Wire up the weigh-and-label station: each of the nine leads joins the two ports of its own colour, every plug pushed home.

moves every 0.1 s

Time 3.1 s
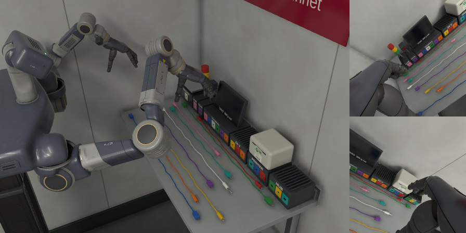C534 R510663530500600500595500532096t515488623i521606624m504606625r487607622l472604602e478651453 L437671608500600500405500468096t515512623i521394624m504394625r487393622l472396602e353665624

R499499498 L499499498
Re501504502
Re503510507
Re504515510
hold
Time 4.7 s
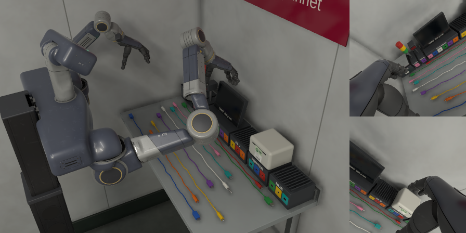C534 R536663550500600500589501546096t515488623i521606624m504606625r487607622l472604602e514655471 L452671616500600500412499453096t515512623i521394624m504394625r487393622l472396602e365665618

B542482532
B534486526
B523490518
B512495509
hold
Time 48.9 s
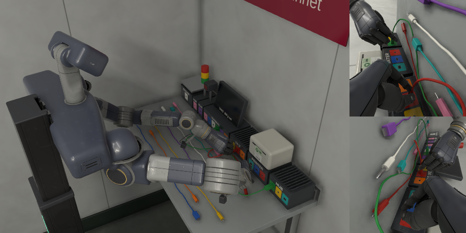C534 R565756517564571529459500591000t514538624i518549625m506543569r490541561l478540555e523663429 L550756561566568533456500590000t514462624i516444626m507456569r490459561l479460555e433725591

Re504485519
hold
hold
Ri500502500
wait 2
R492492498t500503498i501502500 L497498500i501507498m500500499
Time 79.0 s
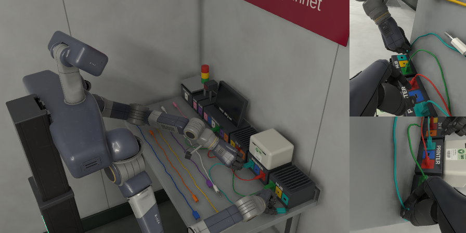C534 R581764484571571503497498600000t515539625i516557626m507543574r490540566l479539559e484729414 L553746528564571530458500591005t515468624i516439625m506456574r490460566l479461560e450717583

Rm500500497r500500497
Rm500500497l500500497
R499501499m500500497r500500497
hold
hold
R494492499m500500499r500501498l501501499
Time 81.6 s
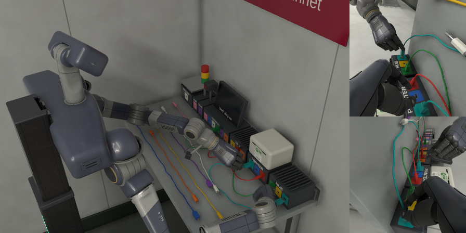C534 R580756485566567534458494591000t515539625i517556626m507544569r490541561l479540555e491724413 L553746528564571530458500591005t515468624i516439625m506456574r490460566l479461560e450717583

R511498505e514493504
R512498505e513494506
R514498505e513495508
R512499505e510496506 L500500501
R509500503
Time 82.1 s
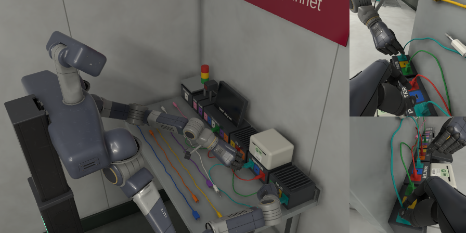C534 R584755486564568535457494590000t518539625i517555626m507544569r490541561l479540555e496722415 L553746528565570530458500591005t515468624i516439625m506456574r490460566l479461560e450717583

R503500500
R497501498
R496501499
hold
hold
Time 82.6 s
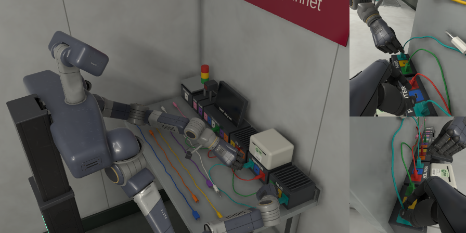C534 R583756486566567534458494591000t516539625i517556626m507544569r490541561l479540555e494723414 L554746528564571530458500591005t515468624i516439625m506456574r490460566l479461560e450717583

R498499500
R497498500m500500499 L498499502
R493494497t499504498i500496498m500500501r500500501l500500501 L495499509500497500500
R486488495t499498499i499501499m500500504r500499503l500500502 L491500518500494500500
R478481498t500493500i499506500m499500506r500499505l500500503 L486499531500489500500
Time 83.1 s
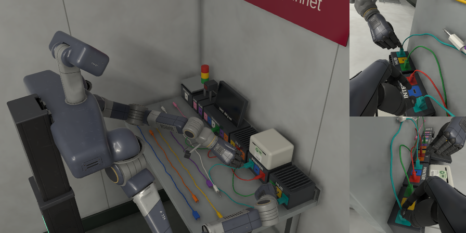C534 R580754485566567534458494591000t515540624i516553625m507543570r490541562l479540556e491723412 L552747532563571532454500589005t515468624i516439625m506456574r490460566l479461560e447719585

R472479507i499508500l500500502e488499489 L482500542500486500500
R472486527l500500502e495499495 L479500551500483500500
R475494545499500500500e505501505 L478501555500481500500
R476498554499500501500l500499501e512501511 L478501556500480500500
R475498554499501501500e515500513 L478501557500480500500
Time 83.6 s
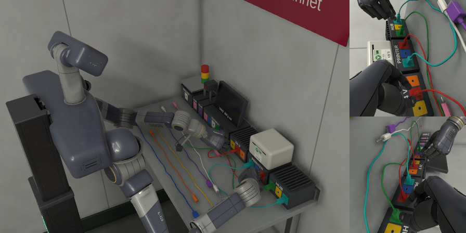C534 R567748502565568533458495591005t515533625i516561625m506544575r490540566l478540559e490723411 L541747560549571550428501570005t515468624i516439625m506456574r490460566l479461560e432727590

R474497553e518500516 L478501556500480500500
R474497553l501500501 L477501556501481500500
R475497553499500500500 L477500556501481500500
R475497554499501500500 L478500557500480500500
R475498554499501500500 L479501557500480500500e486503502
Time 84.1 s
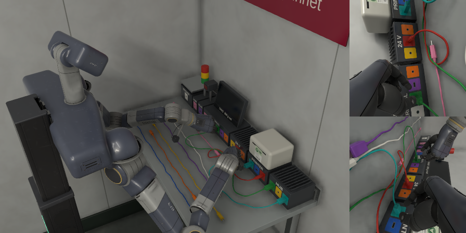C534 R554747531565569531460497591005t515533625i516561625m506544575r490540566l479539560e501724424 L529747592528571565408501539005t515468624i516439625m506456574r490460566l479461560e420733590

R475498553 L478501557500481500500e488501504
R475498552499501500500 L478500557501481499500e490500503
R475498552 L478501556501480500500e493499503
R475497553 L478501556500480500500e497497505
R476497552499501500500 L479500557500481500500
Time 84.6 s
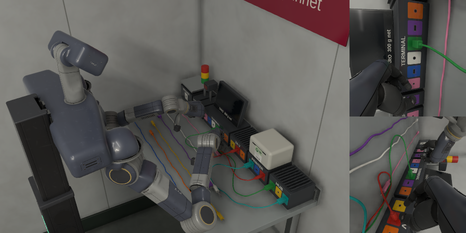C534 R541746561565570529461498592005t515533625i516561625m506544575r490540566l479539560e509726448 L516748624503571571400501503005t515468624i516439625m506456574r490460566l479461560e415732592

R476497552 L478500557500481500500
R476498552 L478500556501481500500
R478498547500500500500 L480500551501482499500
R481497540 L483499545500485499500
R486497529500500500500 L488499533500489500500e506489510
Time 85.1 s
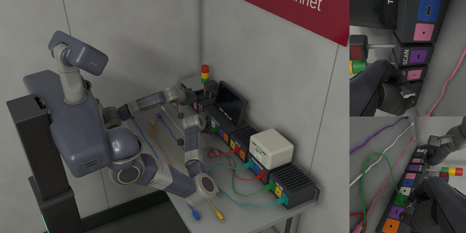C534 R529745588565571527462500592005t515533625i516561625m506544575r490540566l479539560e511722474 L505749654480571567405502469005t515468624i516439625m506456574r490460566l479461560e416729596

R490499518 L492499521501492500500
R495499508 L496499509
hold
L499498498500500500500
R500499498500500500500 L499499498
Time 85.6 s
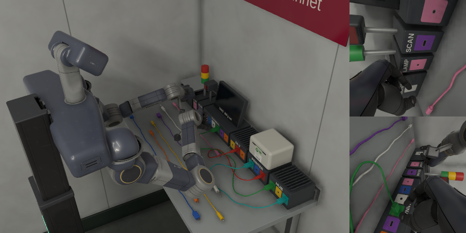C534 R527745593565571527462500592005t515533625i516561625m506544575r490540566l479539560e510720480 L503749660475571566407502462005t515468624i516439625m506456574r490460566l479461560e417727598

hold
hold
hold
R500500498 L500499498
R501500497 L501499497
hold
